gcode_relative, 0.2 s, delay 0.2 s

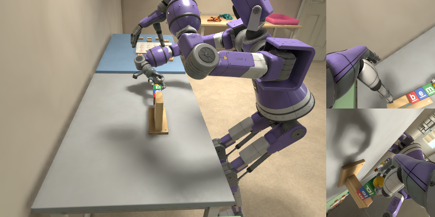R 511 -117 111, 0 100 0, -90 0 -44, 24, tips 14 28 123, 24 67 125, 6 67 125, -10 43 55. L 556 23 381, 0 0 -100, -100 0 0, 96, tips 15 12 123, 21 -106 124, 4 -106 125, -13 -107 122. Base. Camera 566 954 655, -7 -84 -53, -100 6 4

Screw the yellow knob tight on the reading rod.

T1 G91 G1 X0.1 Y0.2 Z0.6 A0.0 B0.0 C0.0 S30.7
T1 M100 (thumb) -0.3 -1.8 0.5
T1 M100 (index) -0.8 3.1 0.1
T1 M100 (middle) 0.0 3.0 0.2
